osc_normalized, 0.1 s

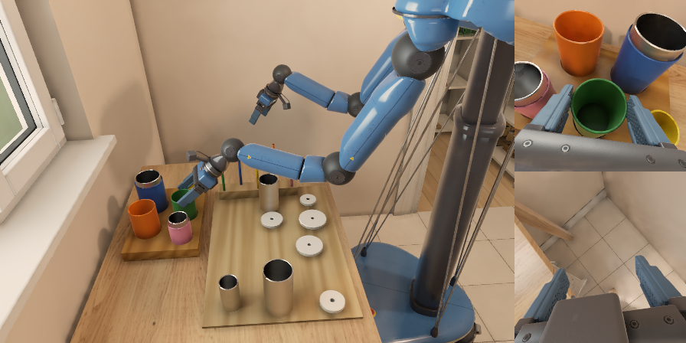R 659 -215 885, 49 0 -87, -12 -99 -6, 94. L 701 355 868, 67 39 -63, 51 -86 0, 73. Base. Camera 95 1162 1587, 33 -77 -55, -93 -36 -5

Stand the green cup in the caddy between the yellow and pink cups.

[0.000, 0.000, 0.000, 0.000, 0.000, 0.000, -1.00, -0.001, -0.001, -0.005, 0.000, 0.000, 0.000, -0.87, 0.000, 0.000, 0.000]
